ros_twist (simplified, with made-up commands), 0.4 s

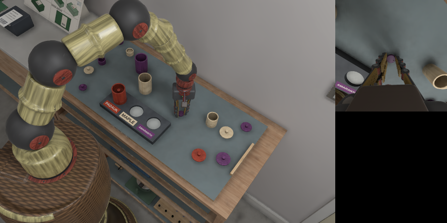R 493 -350 41, 0 0 -100, 31 -95 0, 26. Base. Camera -311 -482 1232, 55 13 -83, 28 -96 3

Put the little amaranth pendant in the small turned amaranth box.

twist: {linear: {x: 0.002, y: 0.004, z: 0.020}, angular: {x: 0.00, y: 0.01, z: 0.00}}
gripper: {position: 0.023}
cmd_vel: {linear: {x: 0.000, y: 0.000}, angular: {z: 0.000}}
